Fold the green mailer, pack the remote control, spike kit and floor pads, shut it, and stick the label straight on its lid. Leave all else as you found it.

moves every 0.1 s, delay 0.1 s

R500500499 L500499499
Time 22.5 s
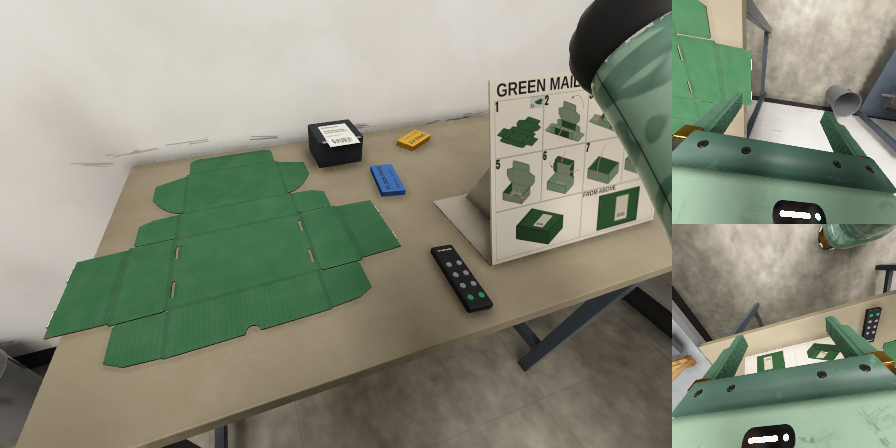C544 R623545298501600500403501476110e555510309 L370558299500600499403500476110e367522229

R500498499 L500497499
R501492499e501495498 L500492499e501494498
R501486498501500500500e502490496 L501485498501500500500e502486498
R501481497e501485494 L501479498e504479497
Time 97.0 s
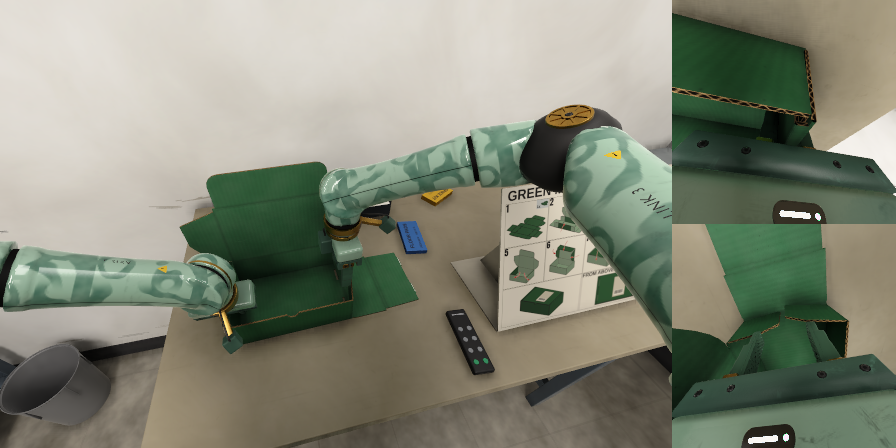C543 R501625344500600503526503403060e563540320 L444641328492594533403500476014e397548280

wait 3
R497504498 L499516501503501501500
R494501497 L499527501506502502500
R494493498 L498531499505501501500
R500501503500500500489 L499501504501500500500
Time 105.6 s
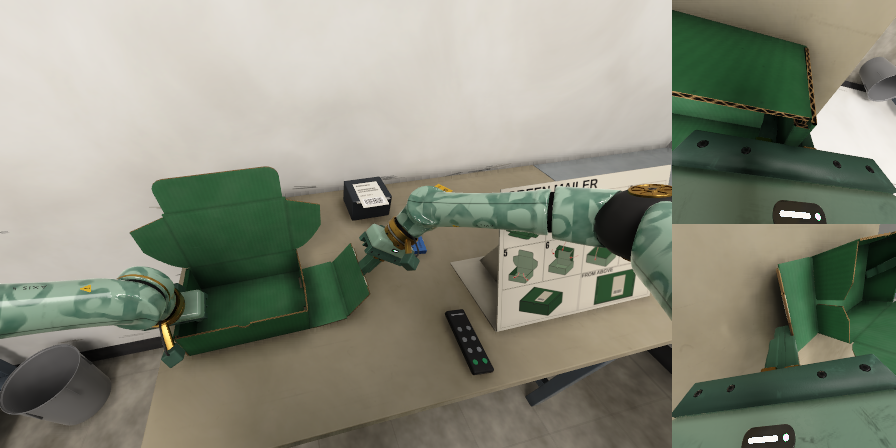C543 R508632346440579486423438482000e591559311 L421642324492593535403500477015e381549266

R490513498e491505503
R495510499
hold
hold
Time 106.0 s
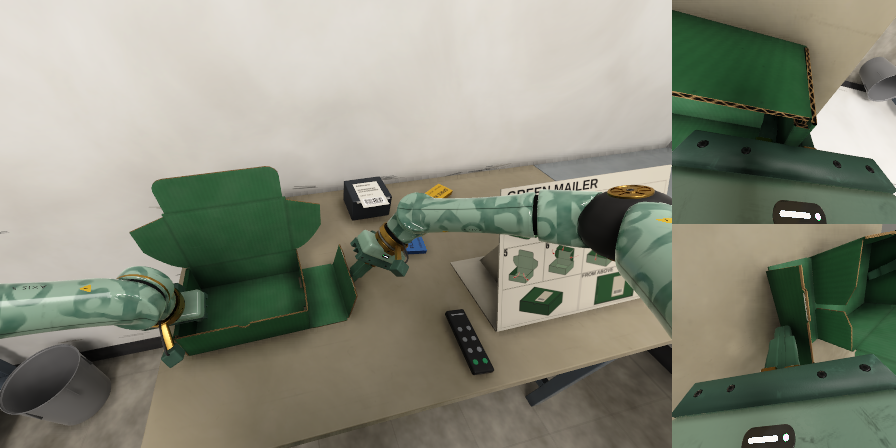C543 R504636345440579485424438481000e587560312 L421642324492593535403500477015e381549266

R497495499500500500520
R496488499500500500540
R493485498500500499530
R491486498500500498525
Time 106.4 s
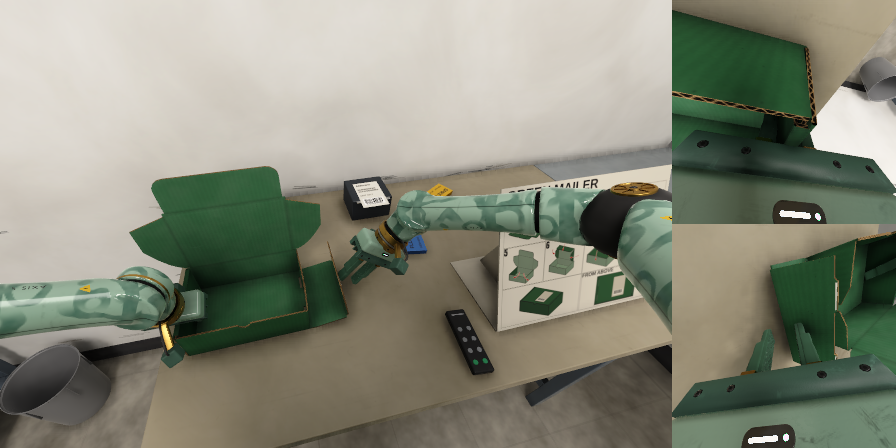C543 R503633345440578486424438481040e588559312 L421642324492593535403500477015e381549266

R487488497501500497500
R484489496501499496505
R480491495501499495500
R476492494501500495500
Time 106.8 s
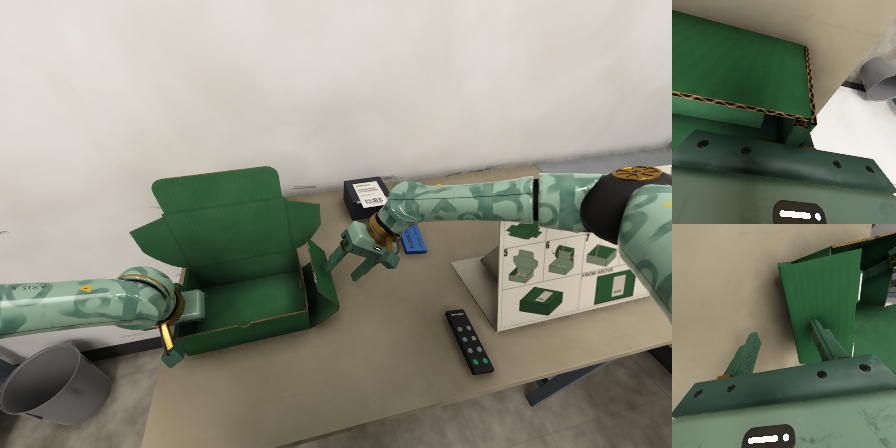C543 R498628343443581486421441481070e585554314 L421642324492593535403500477015e381549266

R473495493501500495500
R472498493501499495496e473488509
R474501494501499495500
R476504495501500495489
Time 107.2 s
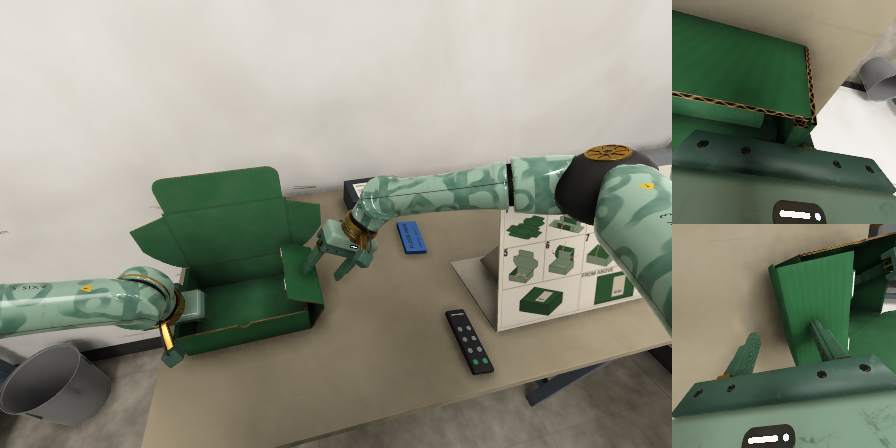C543 R488625341448585488418447480067e576549318 L421642324492593535403500477015e381549266

R478507495501500496500
R481509496501500496492
R486510497501499494500
R491509498501499491494
